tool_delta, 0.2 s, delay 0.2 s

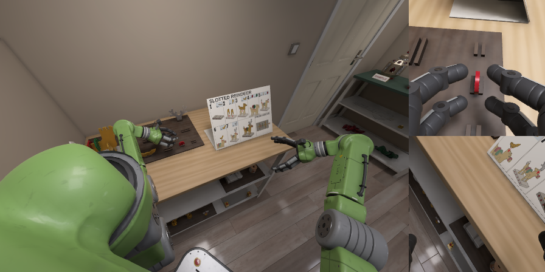R 329 530 409, -70 62 34, 20 -29 94, 126, tips 18 -74 147, 18 74 147, -18 74 147, -18 -74 147. L -172 583 558, 71 60 35, 45 -1 -90, 17, tips 19 17 147, 18 -17 147, -18 -17 147, -18 17 147. Base. Head 33 45. Camera 670, 0 71 70, 100 0 0

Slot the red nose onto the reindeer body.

R500500500500500500500 L503501526495500505501t500500500i500500500m500500500r500501500 B500500500
